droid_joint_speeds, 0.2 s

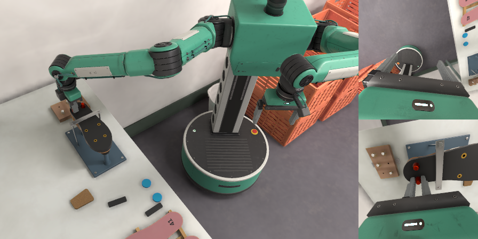R joints 110 26 101 80 68 75 -50, 352 -800 178, 0 1 -100, 79 62 1, 16. L joints 117 2 -93 72 -64 96 -109, 570 -97 386, 0 0 -100, 0 -100 0, 110. Torso joints 606. Base. Camera 1189 -475 1125, -64 8 -77, 3 100 7

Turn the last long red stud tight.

[-0.21, -0.05, -0.14, 0.01, 0.23, 0.16, 2.03, 0.92, 0.00, 0.00, 0.00, 0.00, 0.00, 0.00, 0.00, 0.00, 0.000, 0.000, 0.000, 0.00]
